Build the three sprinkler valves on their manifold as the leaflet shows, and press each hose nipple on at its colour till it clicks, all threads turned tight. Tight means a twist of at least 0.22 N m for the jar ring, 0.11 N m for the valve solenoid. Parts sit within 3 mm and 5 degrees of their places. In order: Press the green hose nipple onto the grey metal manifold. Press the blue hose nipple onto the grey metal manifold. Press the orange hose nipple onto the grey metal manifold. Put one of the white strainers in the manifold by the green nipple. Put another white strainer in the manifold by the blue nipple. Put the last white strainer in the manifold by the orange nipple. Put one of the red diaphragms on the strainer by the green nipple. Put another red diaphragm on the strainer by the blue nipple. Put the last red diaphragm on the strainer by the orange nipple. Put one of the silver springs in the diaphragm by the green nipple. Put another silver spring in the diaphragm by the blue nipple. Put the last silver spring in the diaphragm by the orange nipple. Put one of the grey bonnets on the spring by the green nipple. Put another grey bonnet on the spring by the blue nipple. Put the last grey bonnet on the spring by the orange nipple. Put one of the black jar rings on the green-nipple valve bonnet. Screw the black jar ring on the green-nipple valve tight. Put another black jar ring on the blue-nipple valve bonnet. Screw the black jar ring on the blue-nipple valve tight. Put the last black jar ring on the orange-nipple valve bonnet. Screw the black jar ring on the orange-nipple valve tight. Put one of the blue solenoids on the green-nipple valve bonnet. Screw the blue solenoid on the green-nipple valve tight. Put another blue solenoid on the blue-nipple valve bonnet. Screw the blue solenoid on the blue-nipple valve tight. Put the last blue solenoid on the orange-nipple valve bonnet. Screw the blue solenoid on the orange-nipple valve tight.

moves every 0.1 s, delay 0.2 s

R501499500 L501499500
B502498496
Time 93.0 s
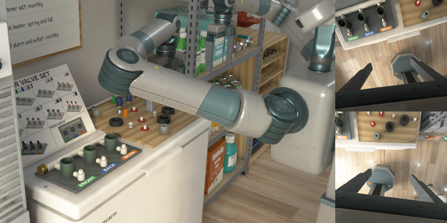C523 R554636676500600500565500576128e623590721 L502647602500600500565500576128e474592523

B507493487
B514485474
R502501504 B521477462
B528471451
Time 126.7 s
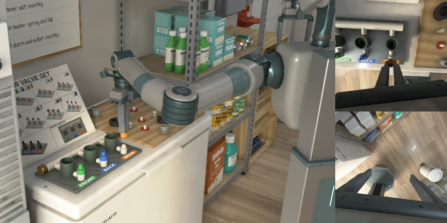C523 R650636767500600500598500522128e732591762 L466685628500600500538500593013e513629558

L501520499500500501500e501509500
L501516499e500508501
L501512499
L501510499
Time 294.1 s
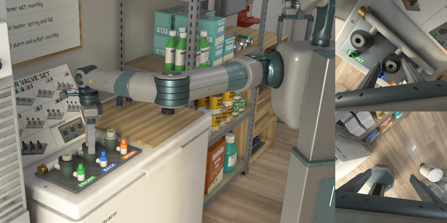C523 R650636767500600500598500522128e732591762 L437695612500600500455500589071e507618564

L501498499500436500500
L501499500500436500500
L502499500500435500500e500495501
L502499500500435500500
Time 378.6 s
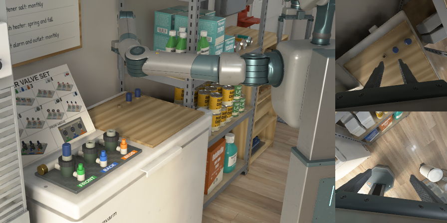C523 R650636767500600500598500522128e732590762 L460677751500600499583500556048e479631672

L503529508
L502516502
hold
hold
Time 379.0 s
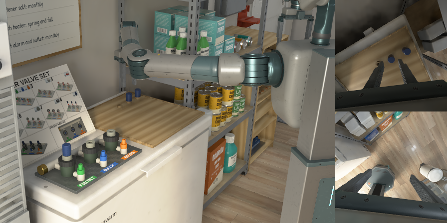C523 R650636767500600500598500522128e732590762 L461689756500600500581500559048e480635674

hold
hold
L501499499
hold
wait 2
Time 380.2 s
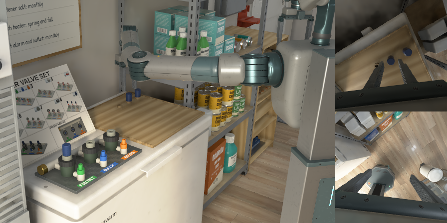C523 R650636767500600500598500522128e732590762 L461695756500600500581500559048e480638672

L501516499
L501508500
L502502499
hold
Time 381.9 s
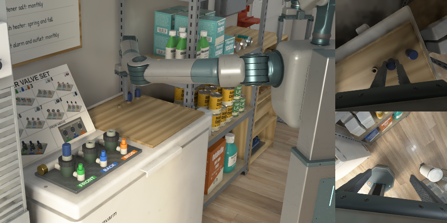C523 R650636767500600500598500522128e732590762 L461704756500600500581500559027e480641672

L501472498
L501456494
L500449488500499500500
L499452479500495500500e495481488
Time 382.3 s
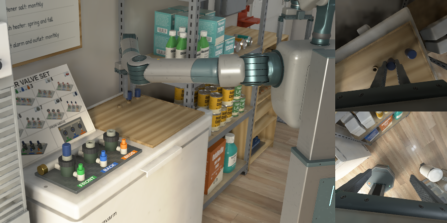C523 R650636767500600500598500522128e732590762 L461698755500600500581500559027e480638672

L497462470500489500500
L496475460499484500500
L495484452500480500500
L494492445500479500500
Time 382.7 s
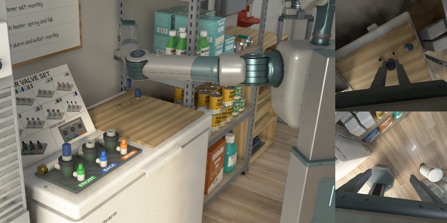C523 R650636767500600500598500522128e732590762 L460684749500600500577500564027e478633667

L493496441500478499500
L493497439500478499500
L493498439500478499500
L494498439499478500500
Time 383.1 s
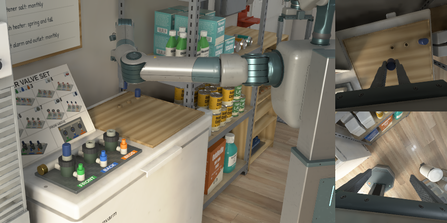C523 R650636767500600500598500522128e732590762 L457680730499600500558500581027e475630648

L493498440499478500500
L493498440500478500500
L493499439500478499500
L494498439500478499500e515484448
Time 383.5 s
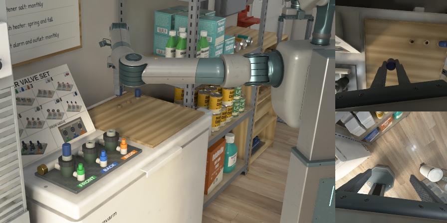C523 R650636767500600500598500522128e732590762 L453680708499600500533500594027e475625627

L494498439500479500500
L493498440500479500500
L493499439500478500500
L493499439499478500500
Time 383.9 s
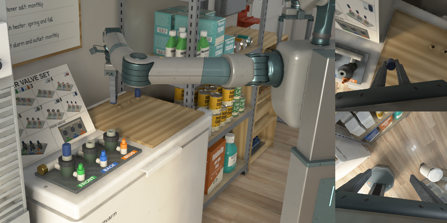C523 R650636767500600500598500522128e732590762 L449680684500600500502500600027e482617602

L493498439500478500500e522488462
L493498440500478500500e523490464
L493498439500478500500e524492465
L493498439499478500500e524492468
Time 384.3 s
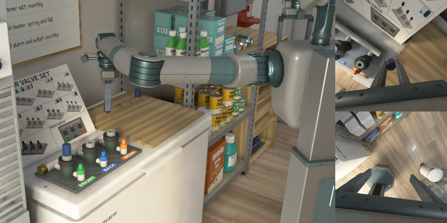C523 R650636767500600500598500522128e732590762 L446680664500600500478500598027e488612590

L493498440500478500500
L493499440500478500500
L493499439500478500500
L493498441499479500500
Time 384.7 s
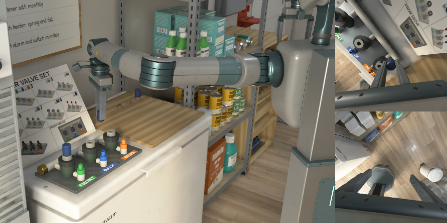C523 R650636767500600500598500522128e732590763 L442680640500600500448500586027e499609574

L494498444499480500500e519499481
L495498454499484501500e515501485
L497499466500488501500e510501490
L499498481
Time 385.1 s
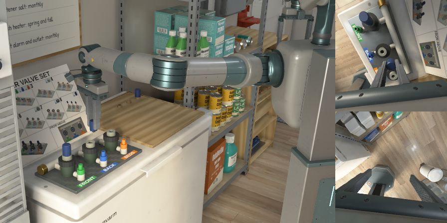C523 R650636767500600500598500522128e732590763 L438680619500600500428500569027e506608566

L500498492500497500500
hold
hold
hold
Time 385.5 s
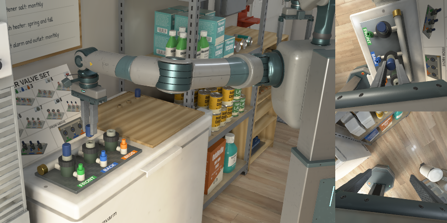C523 R650636767500600500598500522128e732590763 L437680612500600500422500563027e508607565

L502507499
L503514500
L503516500
L502512500
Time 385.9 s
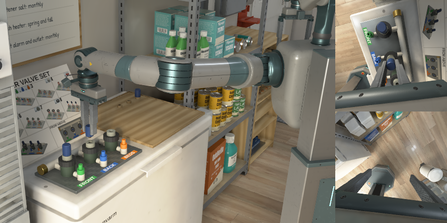C523 R650636767500600500598500522128e732590763 L437680612500600500422500563027e508607565

hold
hold
hold
hold
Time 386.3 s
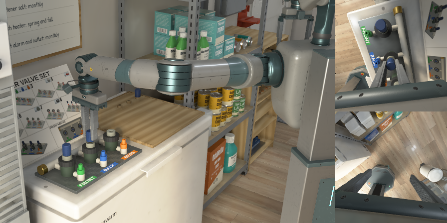C523 R650636767500600500598500522128e732590763 L438685612500600500422500563027e508609564

L501502499500523500500
L501502499500545500500
L501502499500560500500
L501502499500564500500e499510499
L501502500500565500500
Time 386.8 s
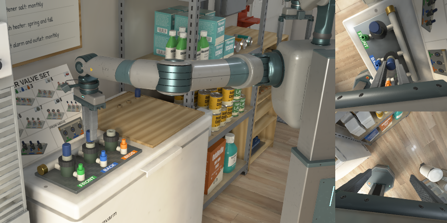C523 R650636767500600500598500522128e732590763 L438685612500600500440500580027e508609564

L501502500500565500500
L501502500500564500500e498510500
L501502500500564500500
L501502500500565500500
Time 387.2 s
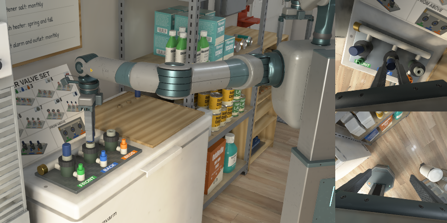C523 R650636767500600500598500522128e732590763 L438685612500600500525500597027e508613564

L501502501500565500500
L501502501500565500500
L502501501500565500500e499507500
L502501501500565500500
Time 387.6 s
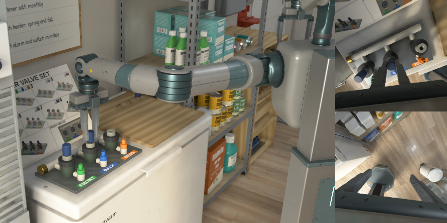C523 R650636767500600500598500522128e732590763 L437685612500600500582500557027e508614564

L502501501500565500500
L502501501500565500500e499508500
L502501501500565500500
L503501501500565500500
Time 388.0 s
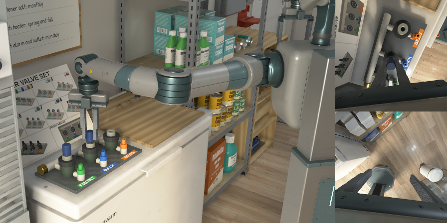C523 R650636767500600500598500522128e732590763 L437685612500600500598500480027e507616563

L503501501500565500500
L503501501500565500500
L503501501500565500500e498506501
L503501501500565500500
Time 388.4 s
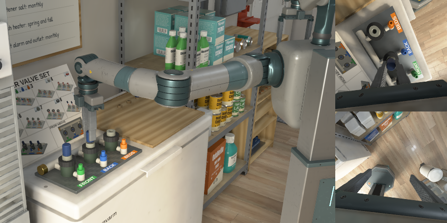C523 R650636767500600500598500522128e732590763 L437685612500600500543500410027e507618563

L503501501500561500500
L503501500500542500500
L503501500500521500500
hold
